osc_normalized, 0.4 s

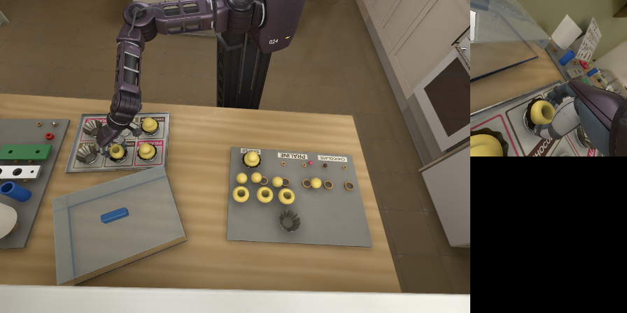R 232 -695 47, 0 0 -100, 5 -100 0, 41, tips 13 12 104, 20 66 105, 6 66 105, -9 35 49, -18 35 44. Base. Camera 754 -566 770, -40 28 -87, 46 89 7

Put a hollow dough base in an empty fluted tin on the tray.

[0.002, 0.001, -0.006, 0.000, 0.000, 0.000, -0.15, 0.000, -0.055, 0.005, 0.002, 0.029, 0.001, 0.001, 0.048, 0.005, 0.000, 0.000, 0.000, 0.000, 0.000, 0.000, 0.000, 0.000, 0.000]
